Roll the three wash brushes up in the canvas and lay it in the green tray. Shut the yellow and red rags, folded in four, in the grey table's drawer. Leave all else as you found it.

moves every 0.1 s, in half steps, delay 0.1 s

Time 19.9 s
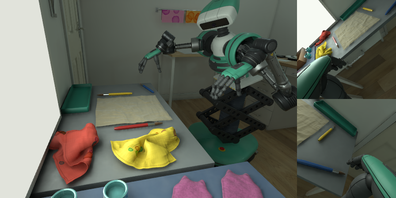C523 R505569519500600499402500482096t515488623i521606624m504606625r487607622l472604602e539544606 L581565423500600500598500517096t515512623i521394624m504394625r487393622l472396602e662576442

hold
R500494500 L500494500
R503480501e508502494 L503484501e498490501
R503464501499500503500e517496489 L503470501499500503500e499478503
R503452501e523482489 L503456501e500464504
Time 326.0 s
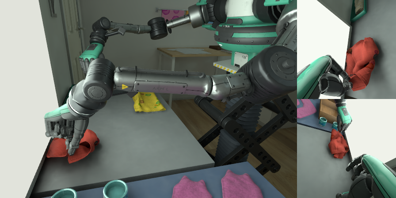C523 R453552422510599494466497406039t515509624i515584625m507543574r490541566l478539560e513508508 L455569340482597485576504436000t515461625i516447626m506456566r490458559l478459553e563525338

R519494520491514491500 L521448516512484507500t501491498m500500501
R518494518490514489500 L521450516512484507500t501490497
R518494518492514488500 L521448516510482506500
R518494518492514488500 L520450517510482506500t501491497l501500500
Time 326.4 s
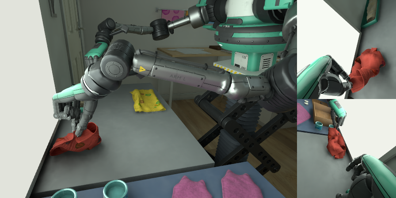C523 R456551426516598486456494410040t515509624i515584625m507543574r490541566l478539560e516510515 L460558344478597490583513446000t515461625i516447626m506456567r490458559l478460553e571527334

R519494520491514491500 L520448517510484506500
R519494520491514491500 L521450516510484506500t501489497i502511497m500500499
R518494518491514491500 L522450518510484506500t501491497i502509497
R519496515490514489500 L522450518510484506500m501500500
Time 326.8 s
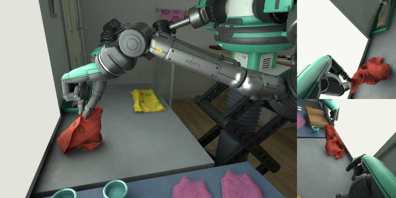C523 R460550430521595478447492416040t515509624i515584625m507543574r490541566l478539560e520511522 L464547348474596494588521458000t515462625i517448626m506456566r490458559l479460553e577528331

R518496514489514492500 L524450517509484509500m500500501
R517496512488512495500 L527452518508484512500t500488497
R516496510488512495500 L527452518507484514500t500488497
R516498506487512495500 L528452520507484514500e531504491
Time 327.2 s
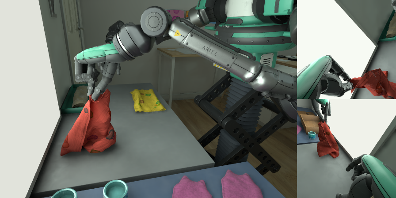C523 R464549432523592468438488422040t515509624i515584625m507543574r490541566l478539560e524511528 L469537352467594496590531470000t515463626i518449625m506456567r490458559l479460553e583530329

R515498504487512495500 L529454519505484515500i500508498
R516498506487510495500 L529454519505484515500
R516498506487510495500 L529454519505484515500
R516498506487512495500 L529454519505484515500t501489497i502510497
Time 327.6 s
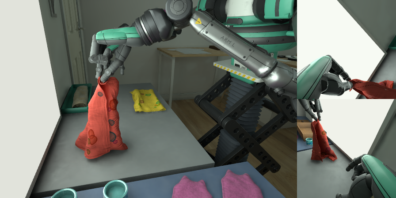C523 R467549432523587457432483429040t515509624i515584625m507543574r490541566l478539560e529512533 L475527356457590496589542482000t515461625i516447626m506456567r490458559l479460553e588531329

R516498506487512495500 L529454519505486515500i502510497
R518498505487512495500 L528454520505486515500
R517498503487512495500 L528454520507484514500
R515500504487512495500 L528454520507484514500
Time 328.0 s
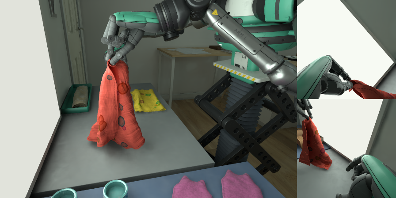C523 R471548433521582447425479437040t515509624i515584625m507543574r490541566l478539560e533512538 L480517360447585494585552494000t515462626i517448626m506456567r490458559l479460553e591535331

R515500504487512495500e518492523 L528454520505484515500
R518498505487512495500 L528454520505484515500
R518498505487512495500 L529454519505484515500
R516498506489510496500 L529456519505484515500
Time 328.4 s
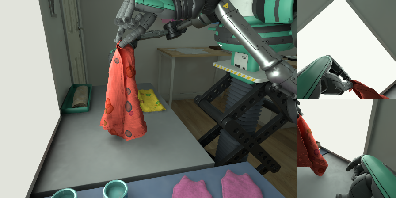C523 R474547434519576437419476446040t515509624i515584625m507543574r490541566l478539560e537511543 L486507364439579491578562506000t515462626i517448626m506456567r490458559l479460553e591538335

R513498505489508496500 L523464515503488512500
R510498502492506497500 L515474513504492507500
L508486507503494505500
R502500499 L504494503
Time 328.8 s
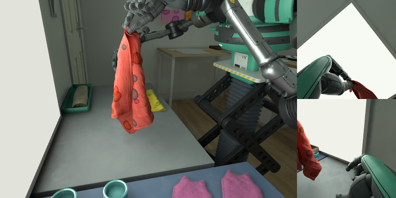C523 R476547434517572433416474452040t515509624i515584625m507543574r490541566l478539560e540510545 L489501366434574489573567513000t515462626i517448626m506456567r490458559l479460553e589540338

R502500499500500500500
hold
hold
hold
